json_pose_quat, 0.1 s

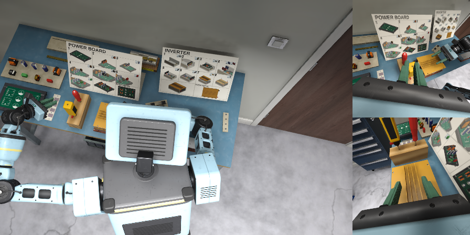R 480 133 117, 30 75 -58, 93 -37 0, 54. L 509 403 319, 52 -63 -57, -77 -63 0, 13. Base. Camera -147 -10 1738, 33 -11 -94, -15 -99 6
{"right": {"position": [0.480, 0.133, 0.117], "rotation": [0.255, -0.735, -0.501, -0.379], "gripper": 0.054}, "left": {"position": [0.509, 0.403, 0.319], "rotation": [0.198, 0.801, -0.379, 0.419], "gripper": 0.013}, "base": [0.000, 0.000, 0.000]}

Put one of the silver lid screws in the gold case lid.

{"right": {"position": [0.469, 0.096, 0.130], "rotation": [0.247, -0.746, -0.486, -0.383], "gripper": 0.023}}
